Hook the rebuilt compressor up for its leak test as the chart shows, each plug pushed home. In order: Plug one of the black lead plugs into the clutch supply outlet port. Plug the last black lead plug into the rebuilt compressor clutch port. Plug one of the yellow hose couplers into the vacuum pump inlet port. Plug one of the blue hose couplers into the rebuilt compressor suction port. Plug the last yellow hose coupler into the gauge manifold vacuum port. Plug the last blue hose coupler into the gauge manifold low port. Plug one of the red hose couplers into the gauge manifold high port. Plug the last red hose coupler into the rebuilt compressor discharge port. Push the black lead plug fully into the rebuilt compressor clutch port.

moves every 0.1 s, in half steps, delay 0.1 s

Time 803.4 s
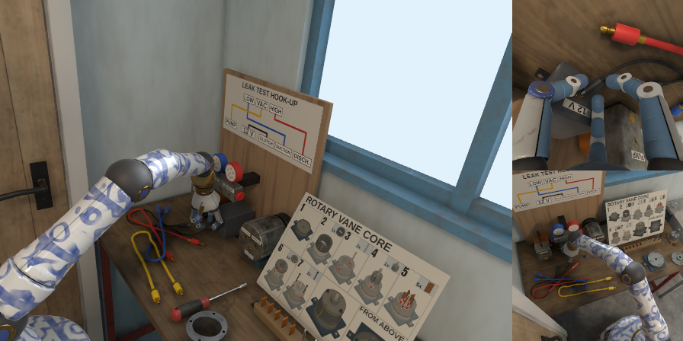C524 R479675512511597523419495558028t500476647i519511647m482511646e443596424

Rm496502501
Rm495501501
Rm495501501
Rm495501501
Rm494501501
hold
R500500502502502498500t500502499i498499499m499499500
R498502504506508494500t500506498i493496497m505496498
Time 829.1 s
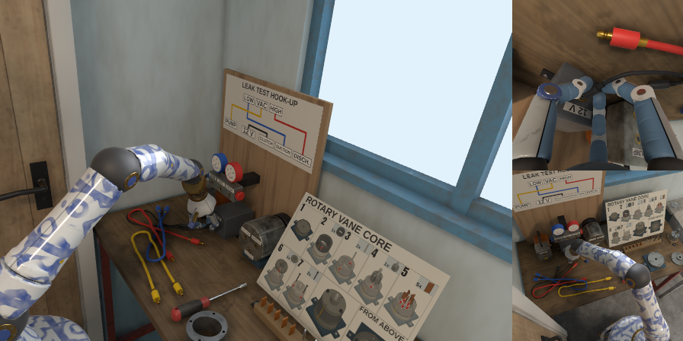C524 R479676511521592533423495563011t500484647i510508645m491508645e438588421

R508500506
R506498506t500512495i490491494m509491494
Rt500514493i488490492m511490492
Rt500515493i487489491m513490492
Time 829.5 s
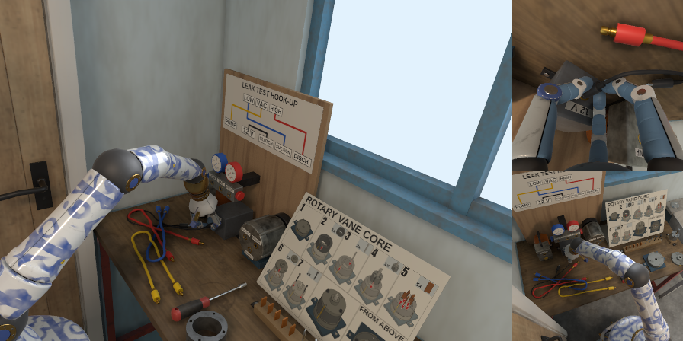C524 R480676512520592532423495563011t500484647i510509646m491508645e439590422

R504500502t500516492i486489490m513489491
Rt500518491i484488488m515488489
R506500506t500522488i478485484m520485485
R510500507t500522487i478484483m521485484
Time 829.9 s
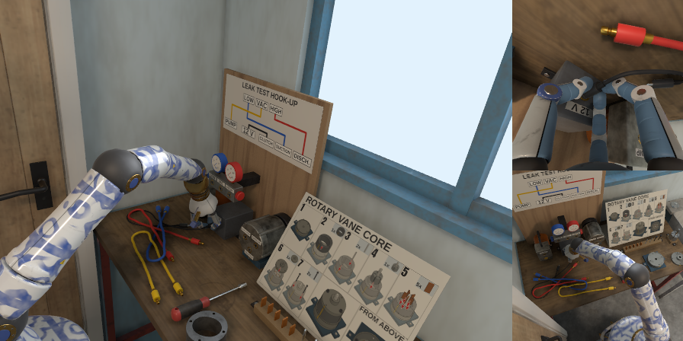C524 R480676512520592532423495563010t500485647i510509645m492508645e439590422

R515500511t500522487
R517498513
R515498513502500498500
hold
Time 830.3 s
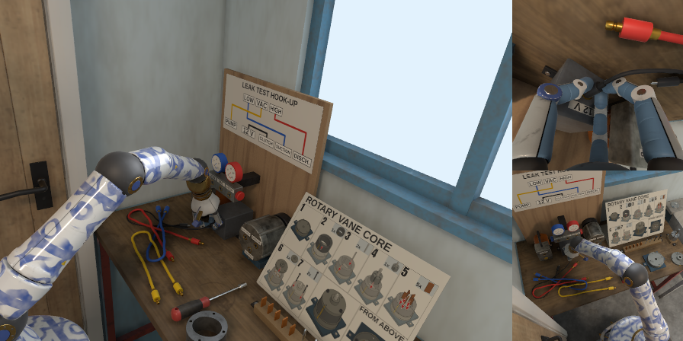C524 R482676513520593532423495564010t500485646i510509645m495509644e440591423

R506498506
R502498502
R500498500
R500498500
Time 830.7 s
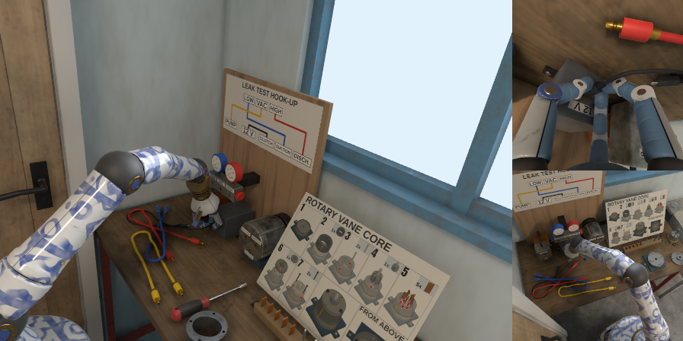C524 R482676513521592532423495564009t500485646i510509645m495509644e439591422

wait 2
Rt500520489i480485485m517486486
R500498500t500510494i491492493m506493494
Rt500497499i505500500m492501501
Rt500491500i511504502m486505503
Rt500491500i513504502m484505503
Ri511504501m484504503
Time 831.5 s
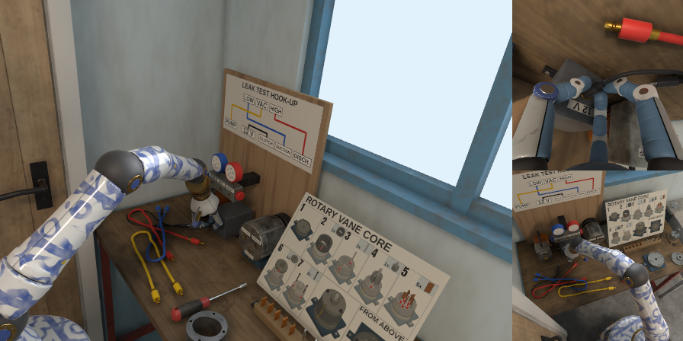C524 R481676513521592533423495563017t500481646i513510645m491510644e439590422

Rt500498500i505502500m484504503
Ri503501500m483503503
R500496502m482503504
R496490498t500501500i502500501m481503504
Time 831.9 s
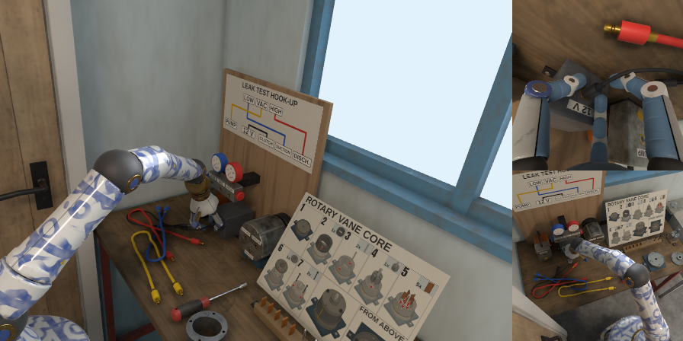C524 R481676513521592533423495563029t500475646i521513646m487513644e439590422

R487480491m480502504
R479466481i501499501m482501503
R465466476496510504500m487499501
R448478473490524509500i499499499m502498499
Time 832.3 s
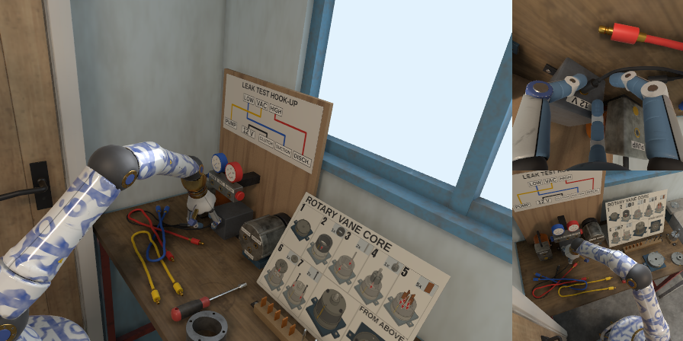C524 R478672510521592533423495563040t500476646i523513647m470515648e437586419

R439490489485538513500i498500499m511498498
R437498520483550519500m512498498
R441504548483556523500i499500500m508499499
R447504561485558525500
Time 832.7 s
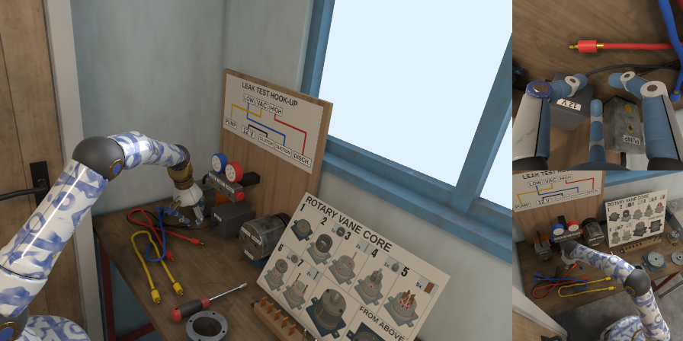C524 R466669509519596520442495582035t500476646i522512646m475513647e429585423

R454508563489550523500
R463520556493534516500
R474526542496520508500
R491528525
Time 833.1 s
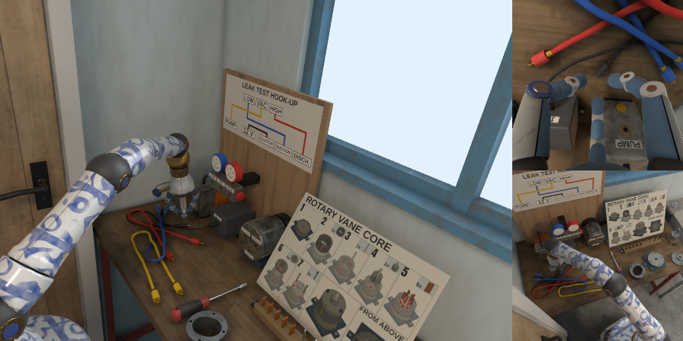C524 R456671521509599507475496597033t500476646i521512646m479512646e427602440

R501522512
R502512506
hold
hold
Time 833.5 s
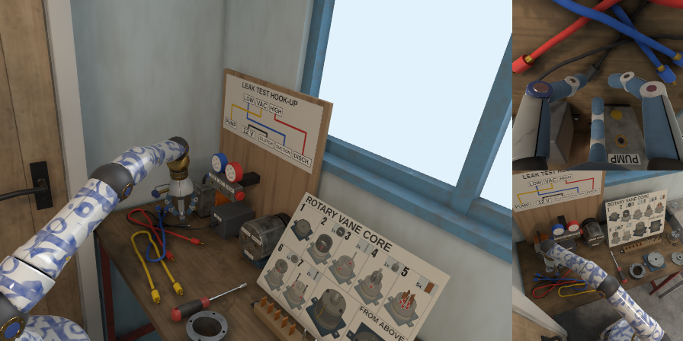C524 R455675525508600506479496598033t500476646i521512646m479512646e426609444

hold
R502514498500508502500
R504528496500514502500
R504534496500512500500
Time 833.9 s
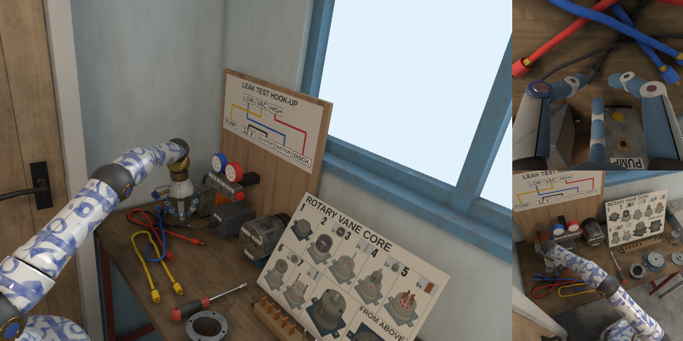C524 R455678524508600506483496598033t500476646i521512646m479512646e427609444

R502530498500510500500
R500524498
R500518500
hold
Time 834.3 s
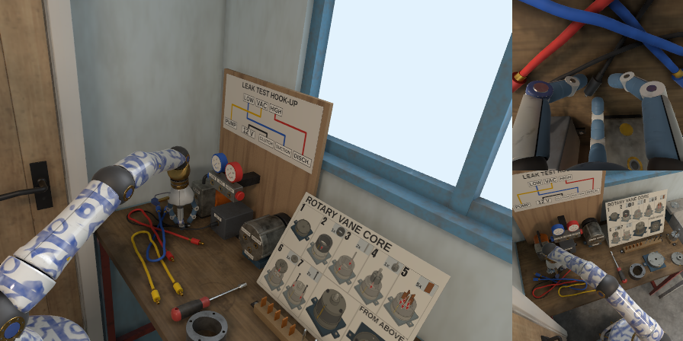C524 R456684524508600505489496599033t500476646i521512646m479512646e427610444

R500504500
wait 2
R500504500498498500500t500504500i496498500m504498500
R500504500496496502500
R500504500496494502500t500504500m504497500
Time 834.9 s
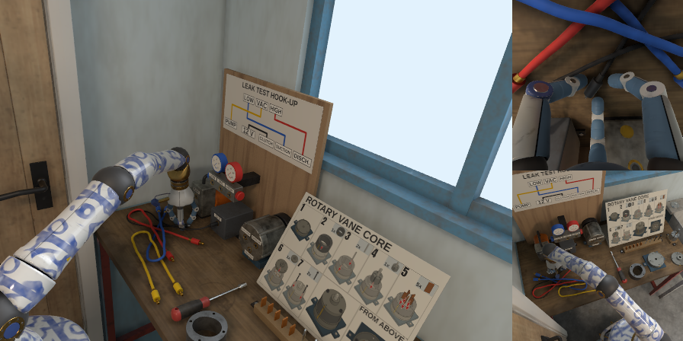C524 R456684524508600505488496599031t500477646i520512646m480512646e427611444

R500504500496494502500t500504500i497497500m504497500
R500504500496496502500t500504500i497497500m504497500
R500504502496496502500t500502500i497498500m504497500
Rt500499500i497498500m500500499
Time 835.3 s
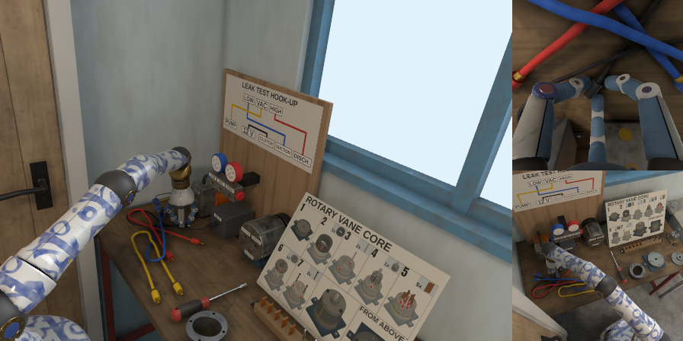C524 R455684524506600502485499599022t500481646i516510646m484509647e427615446

Ri497498500m499500499
R500504500i497498500
Rt500504499i498499499m505497498
Rt500508497i494496496m510494496
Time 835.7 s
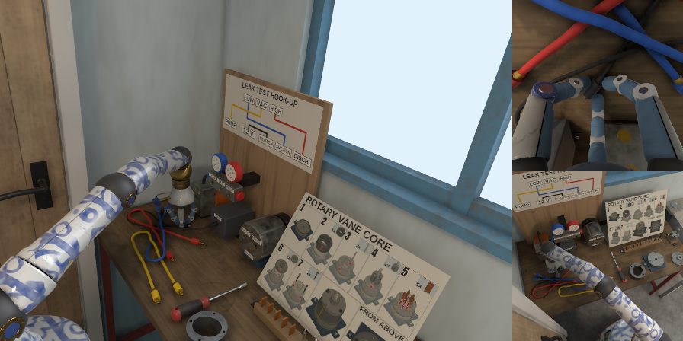C524 R455684524505600501483500599019t500481646i513508646m484509646e427616446

Rt500510496i490494494m513492494
Rm510494495
Ri492494496m506494497
Ri493493496m503495498
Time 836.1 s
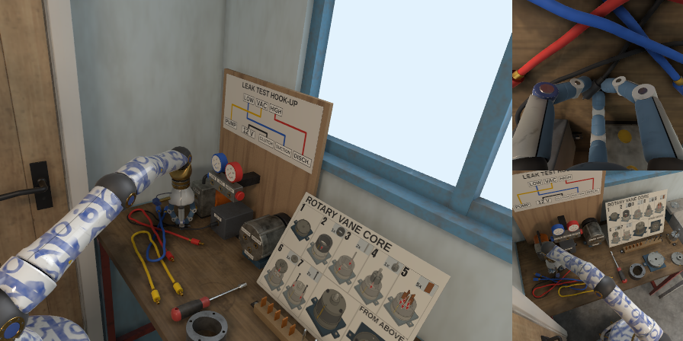C524 R455684524505600501483500599012t500482646i511507645m491507644e427616446

Ri494493496m503494498
hold
R500502502502500494500
R498504500501500488500i495493496m502494497
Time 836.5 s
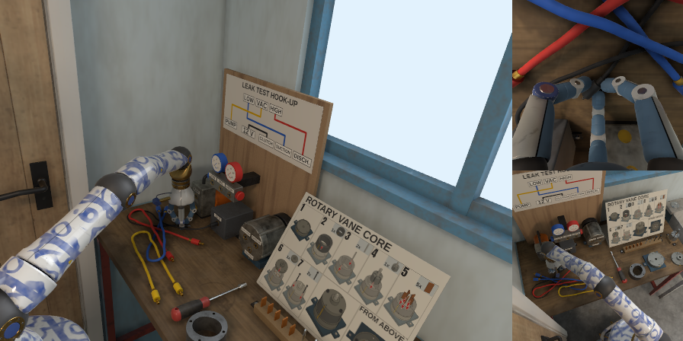C524 R455684524505600501483500599012t500482646i511507645m491507645e427616446

R496504500503500478500
R496506500504500468500
R494506500504500462500i496492496m502494498
R496508500504500460500
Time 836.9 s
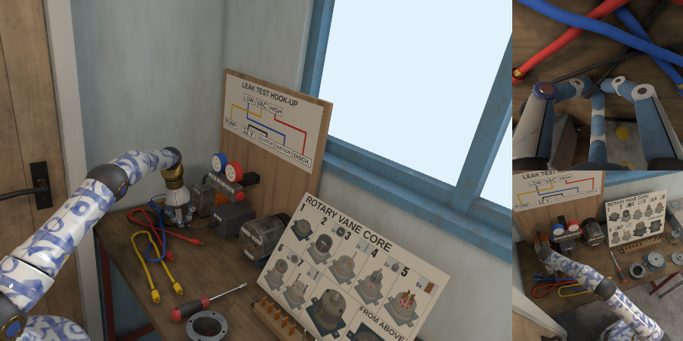C524 R455684524521598502484501599012t500482646i511507644m490506644e422609445

R496510500504502462500i497493498
R498510500504502466500i498493498m502495498
R500510500501500480500i499493499
R502510500500500492500i500494499
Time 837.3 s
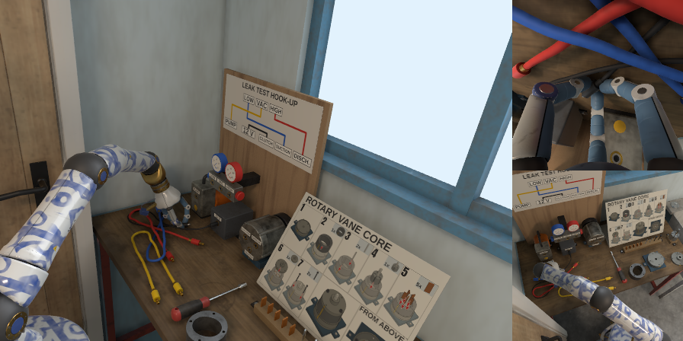C524 R454684524547588505485503599011t500482646i509506643m489506645e410604446

Rt500509496i496497498m507496496
hold
hold
R504508500t500510496i494495497m508495495
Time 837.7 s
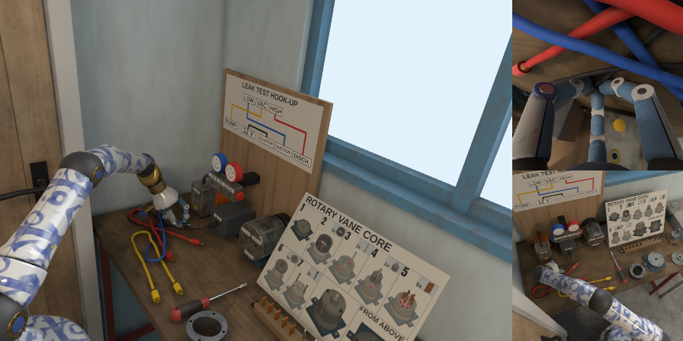C524 R454684524550587505485503599010t500482646i508506643m491506644e409604446

R504506500t500515493i489492493m513491491
R506502500i488491493m513491491
R508496500
R512486497t500515493m512490492
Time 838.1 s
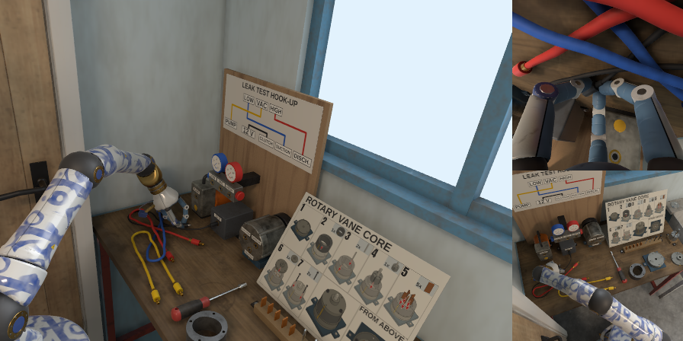C524 R455684524550587504485504599008t500483646i507507643m494506643e409604446

R512474493t500513494i491492494m509492494
R515466487502498500500t500511496i493494496m506493496
R519462479500496500500
R522464465500494502500t500511495
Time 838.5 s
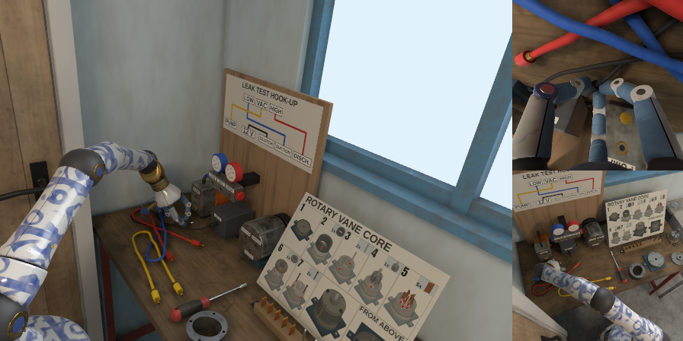C524 R457680522550587505485503599008t500482646i508507643m494506643e410600444

R525466452500490502500
R531472440500484504500t500512494i492493494m507493494
R534480436500482504500t500513494i490491493m509492493
R536488432502480504500t500515493i488490492m511490492
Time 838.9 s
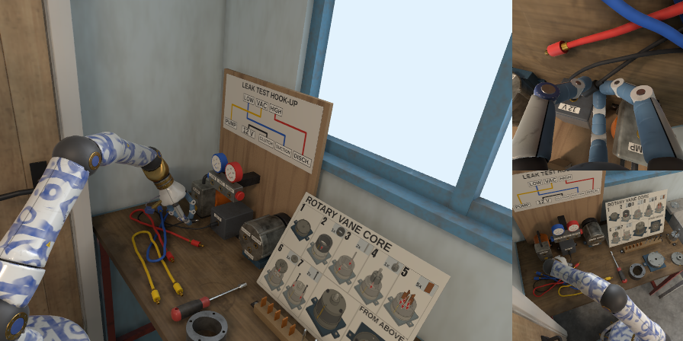C524 R462673515549587509479502598008t500483646i508507644m494507644e412588434

R536492430502478506500t500515492i487490491m512490491
R538494430500478506500t500516492i487489491m513490491
R540496432500476506500
R542498433500476506500
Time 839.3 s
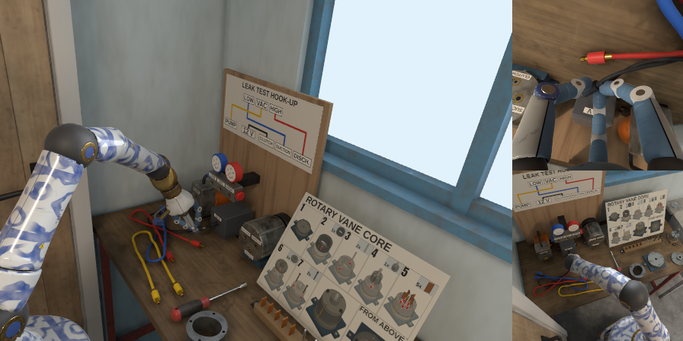C524 R471671498543589518461500592008t500483646i507507644m494507644e417578420

R546500435500476506500
R551502439498476506500
R555504443498476506500
R559506444500476506500
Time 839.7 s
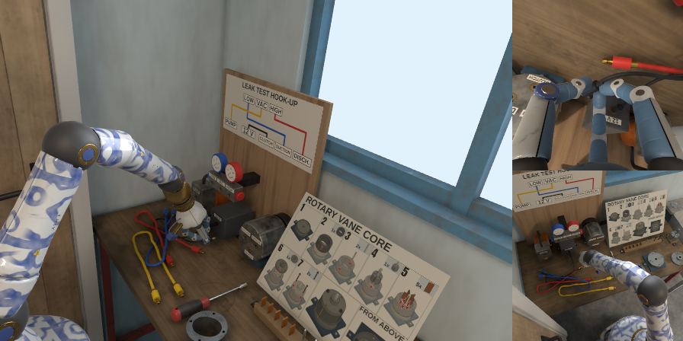C524 R480671484535590525445498584008t500483646i507507644m494507644e424573408

R559506446500478504500
R559506448500482504500
R560508456500484504500t500514494i490490493m510491493
R559510473500486504500t500515492i488489491m512490491
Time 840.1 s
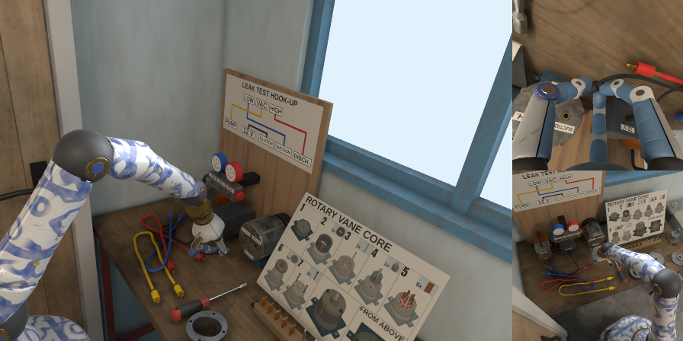C524 R492673473527591530433496574008t500483646i507508644m494507644e434573398

R552510493498490502500t500516492i487489490m513489490
R539508508
R525506515500498500500
hold
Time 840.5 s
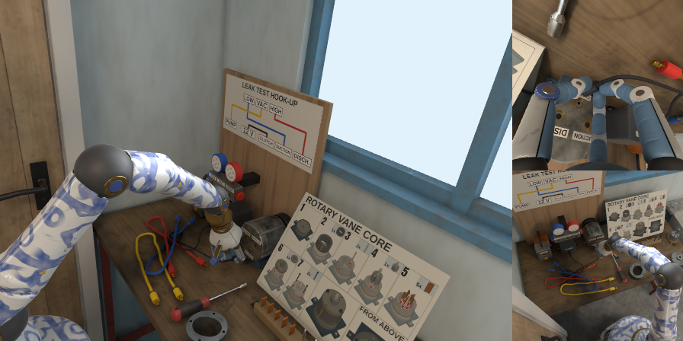C524 R502675470523592531428495569008t500483646i506508644m494507644e443578396

R502502504
R500500500
hold
hold
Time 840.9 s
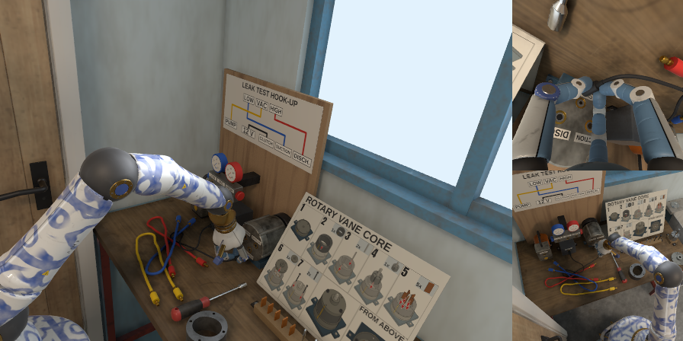C524 R504676472523592532427495568008t500483646i506508644m494507644e444579397

hold
R504494508498492502500
R509490518496484504500
R511492519496482504500
R511496517498486504500
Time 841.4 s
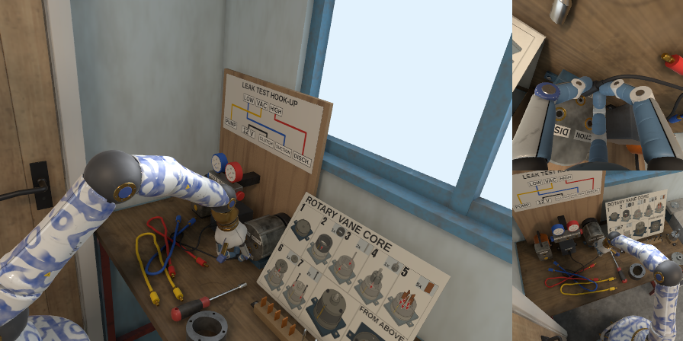C524 R505675473520593531424495564008t500483646i506508644m494507644e447581397

R509496510
hold
hold
hold
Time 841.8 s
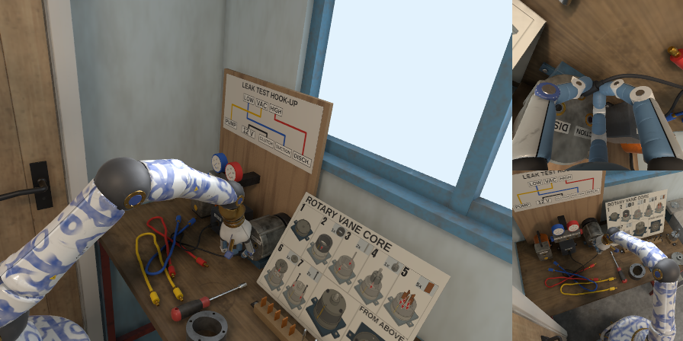C524 R506674476516593532420494560008t500483646i506508644m494507644e450583398

hold
R504500502
R506500506
R508500508
R508500506
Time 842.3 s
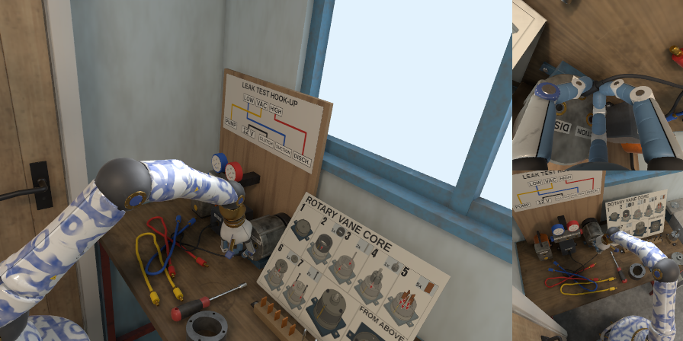C524 R507674476516593532420494560008t500484646i506508644m494507644e450584398

R508500504
R506500504
hold
hold
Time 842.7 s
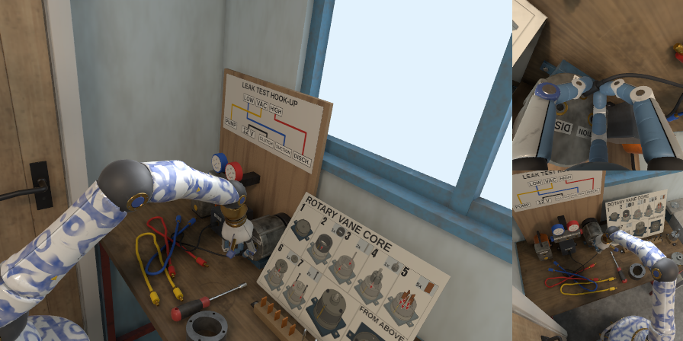C524 R508674477516594532420494560008t500484646i507508644m494507644e451585399

R508498506t500519490i484487487m516487487
R513498509t500520489i482485486m518486486
R515500511t500521489i481485485m518486485
R517500513m518485485
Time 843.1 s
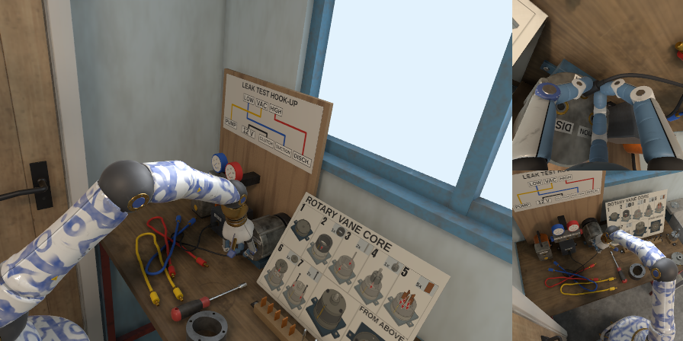C524 R508674477516594531420493560008t500484646i507508644m495507644e451585399

hold
hold
R506500506
R502500504
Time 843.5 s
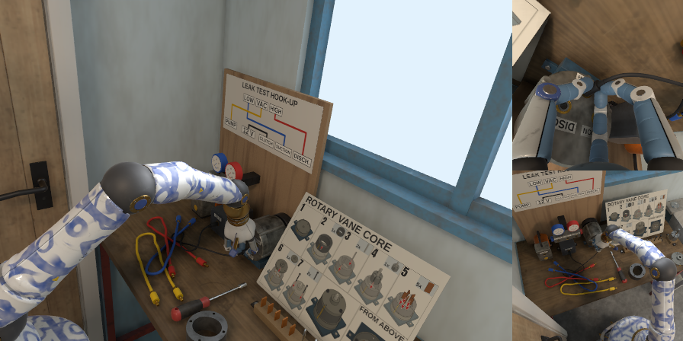C524 R509674478516594531420494560008t500485646i507509644m496508644e452586400

R500500502
R498500500
hold
hold
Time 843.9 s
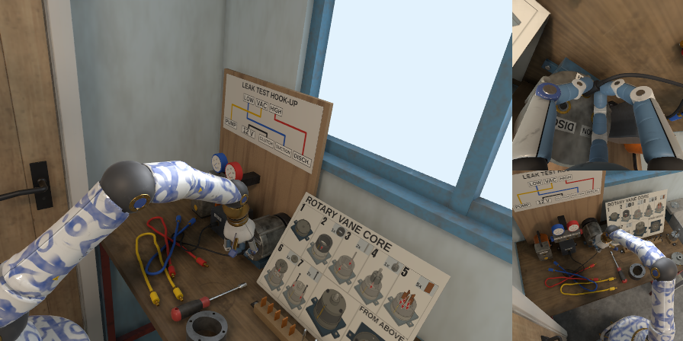C524 R509674478516593532420494560007t500484646i507508644m495507644e451586399

Rt500514493i488490492m512490491
Rt500505498i496496497m504496497
Rt500499500i501500500m499500500
Rt500499500i501500500m499501500
R500502500t500499500i501501500m499501500
Rt500498500i502501500m498501500
Rt500495499i507503500m493503500
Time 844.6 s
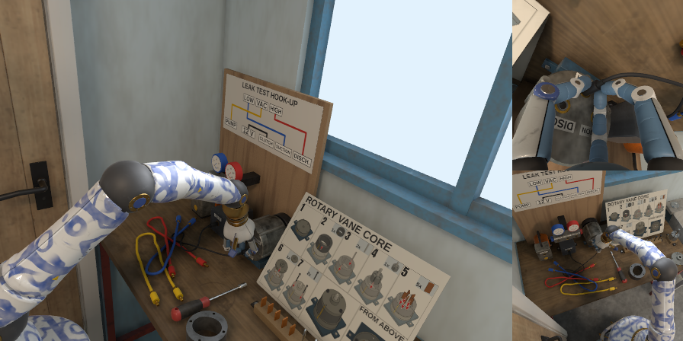C524 R509674478516593532420494560012t500482647i508509644m493508644e451585399

Rt500492499i512503501m487505501
Rt500495500i514503502m486504502
Rt500499501i510501502m485503503
R502496502i509501503m486502503
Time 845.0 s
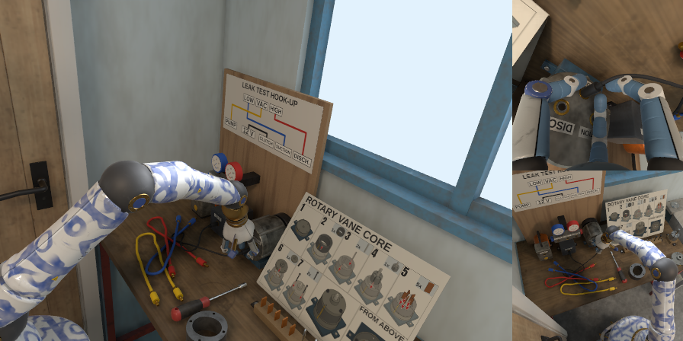C524 R508674477516593532420494559026t500475646i517513645m487512644e451585399

R498490498t500501500i508500502m486501502
R492484494m486501502
R483472485m487500502
R473462478498504500500i505499501m490500502
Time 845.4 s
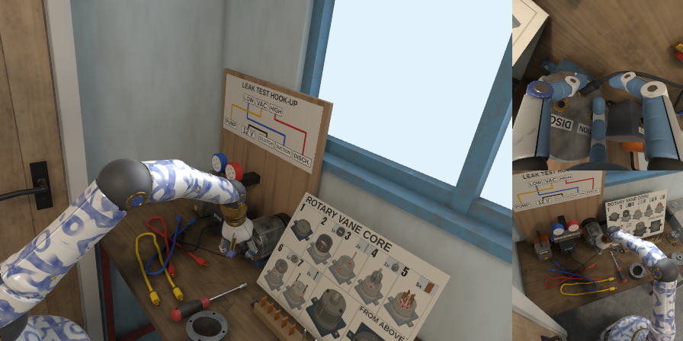C524 R508673477517593532420494559033t500476647i522513646m480514646e450584398

R462462468498518502500i501499501m500499500
R452472463498534502500i496500500m507499499
R444484459498548504500i495500499m508499499
R440492459498558504500m506499499
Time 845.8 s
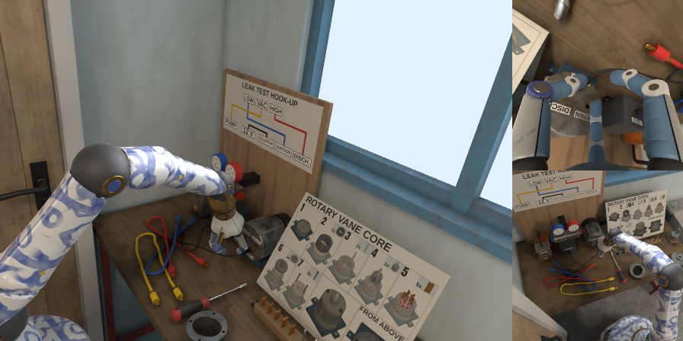C524 R500666470520593529428494570039t500476646i525512647m473513647e440575394

R442496459498564504500
R446498463496564504500
R450500465496564504500
R452500467498566504500
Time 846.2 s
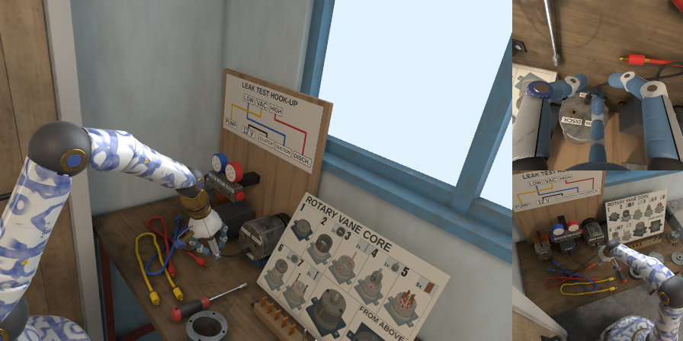C524 R489665462528594520461492592033t500476646i522512647m478512646e424568395

R452500467500566504500
R454500469500564504500
R454500469498564504500
R452500467498566504500
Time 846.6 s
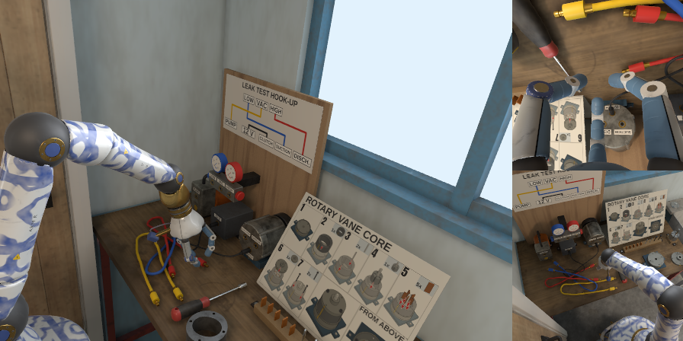C524 R477665454532595504514491599033t500476646i522512646m478512646e416565395

R450500465500566504500
R448502463500564504500
R444506461500562502500
R444512459500558502500
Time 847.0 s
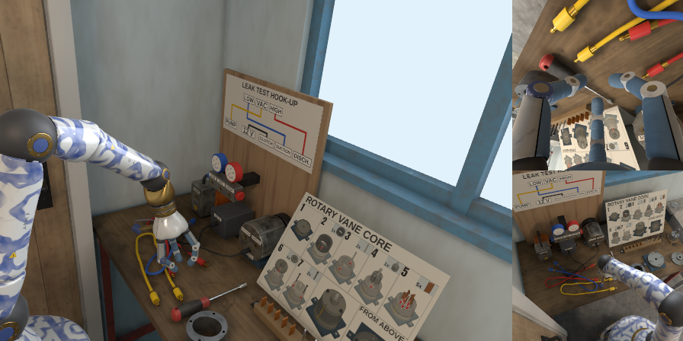C524 R466665446528595490559491580033t500476646i522512646m479512646e411564394

R450522463502546502500
R462530472500530502500
R477530483500514502500
R490528495
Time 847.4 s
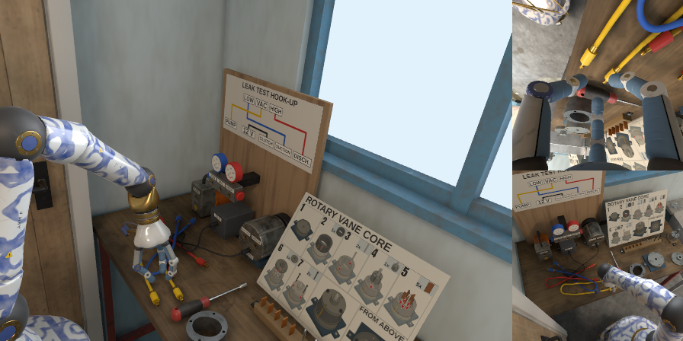C524 R456669438523596482583491556033t500476646i522512646m479512646e408563392

R498516498
hold
hold
hold
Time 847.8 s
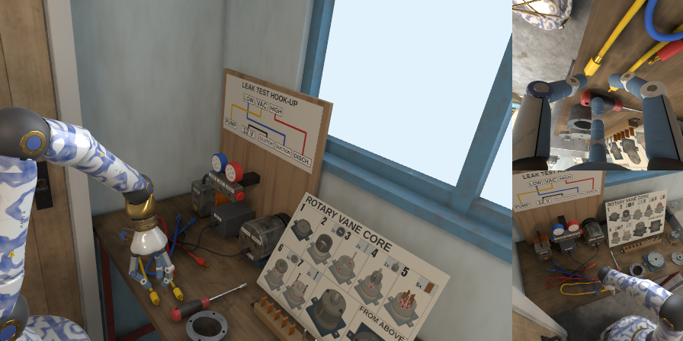C524 R454673437522596482584491554033t500476646i522512646m479512646e409563393

R498512500500502500500
R496524498500504500500
R496530498500504500500
R496532498500504500500
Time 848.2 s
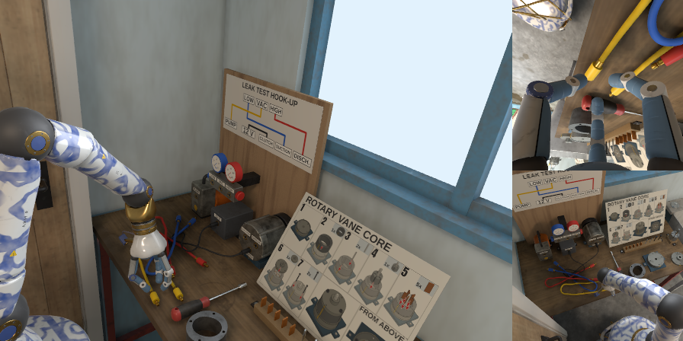C524 R454676437522596481585491553033t500476646i522512646m479512646e410564395

R498530500500504500500
R498524500
R498518500
R500512500
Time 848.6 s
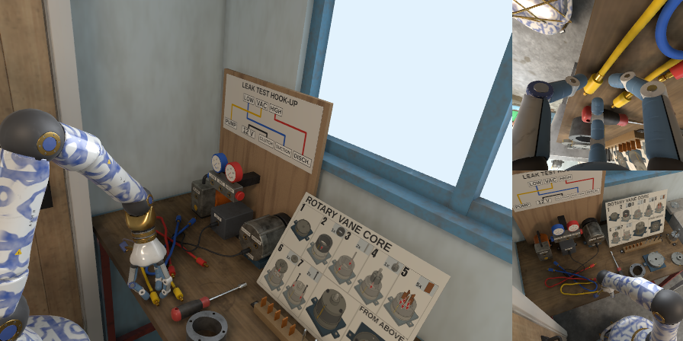C524 R453682437521596481586491551033t500476646i522512646m479512646e412565398

hold
hold
R500502500t500503500i499499500m502499500
R500504500t500505500i497498500m504498500
R500506500i497498501
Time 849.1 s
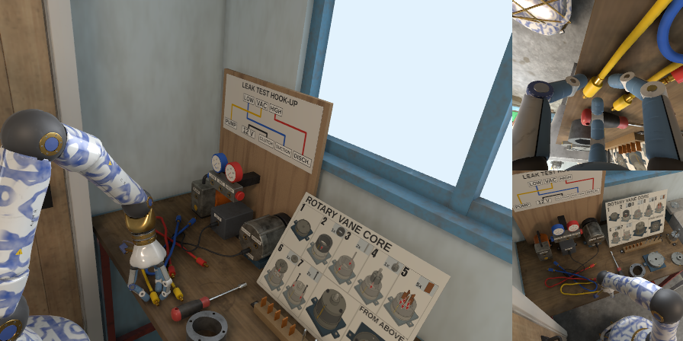C524 R453683437521596481586491551032t500477646i521512646m479512646e412566399

R500506498t500505500i498498501m504498500
R500506498t500505500i498498501m504498500
Rt500499500i498498501m499500500
Ri498497501m499500500
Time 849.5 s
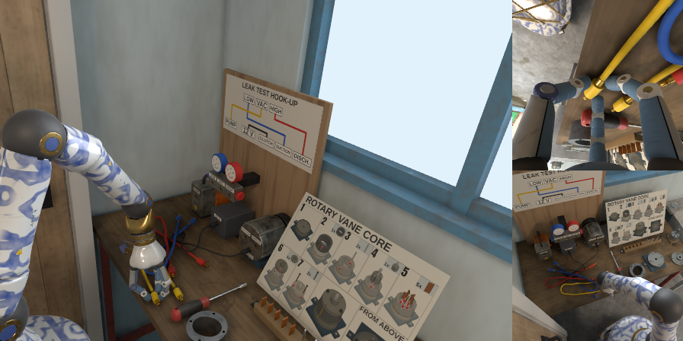C524 R453684437522596481586491551023t500482647i516510646m482511647e412566400

Ri497497501
R502506498t500502500i501499500m503498499
Rt500506498i498498498m507495497
Rt500509497i494495496m511493495
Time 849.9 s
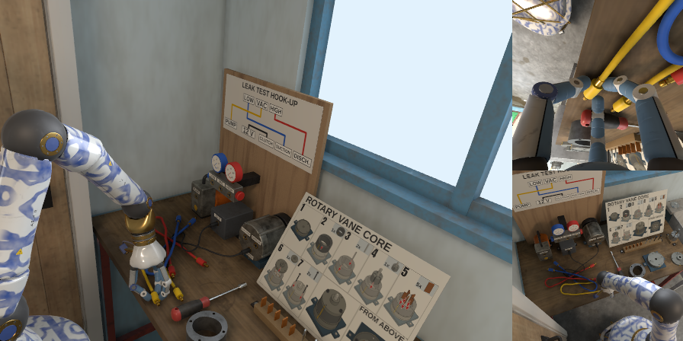C524 R453684437522596481586491551021t500481646i513509646m482511647e413566400

Ri492494496m510493495
Ri492494496
Rt500508497m508493496
hold
